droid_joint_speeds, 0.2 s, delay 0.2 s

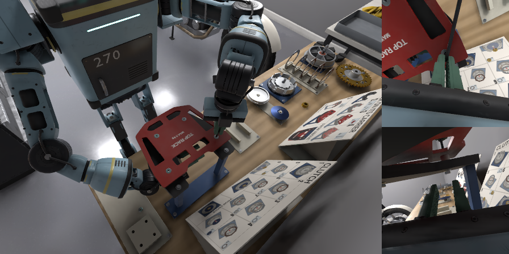R joints 61 21 -88 65 30 55 30, 500 34 148, 21 90 38, 97 -23 -1, 26. L joints 106 20 -89 79 94 -93 -162, 521 86 261, 1 -1 -100, 66 75 0, 4. Torso joints 504. Base. Camera 717 -216 771, -42 39 -82, 63 77 5

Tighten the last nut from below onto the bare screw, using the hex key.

[-0.18, 0.75, 0.14, 0.76, -0.01, -0.39, -0.43, 0.76, 0.08, 0.00, -0.10, 0.03, 0.07, 0.06, 1.92, 1.00, -0.001, 0.000, 0.000, 0.00]
